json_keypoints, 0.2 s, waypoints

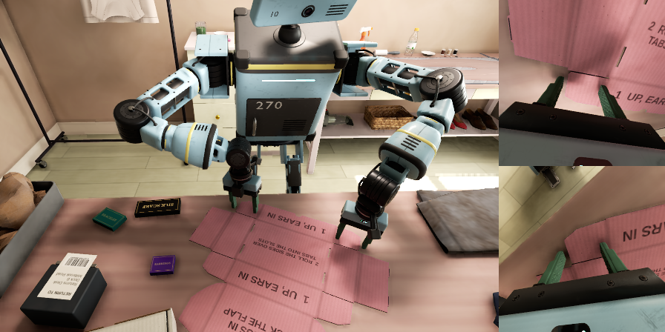R 387 -149 16, 4 8 -100, 42 90 9, 65. L 533 158 16, -4 -9 -100, -42 -90 10, 66. Base. Camera 1044 -178 687, -79 5 -61, 5 100 1
{"right": {"points": [381.4, -159.3, 135.4, 369.0, -188.0, 12.0, 404.6, -110.9, 19.9]}, "left": {"points": [537.4, 168.1, 135.6, 514.5, 118.8, 20.2, 550.6, 196.4, 12.0]}, "base": [0.0, 0.0, 0.000]}

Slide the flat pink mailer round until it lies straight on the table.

{"right": {"points": [381.9, -158.5, 134.2, 370.6, -184.7, 10.3, 405.8, -109.0, 19.6]}, "left": {"points": [537.4, 168.0, 133.5, 514.1, 118.8, 18.8, 548.9, 193.7, 9.6]}, "base": [-0.1, -0.1, 0.000]}
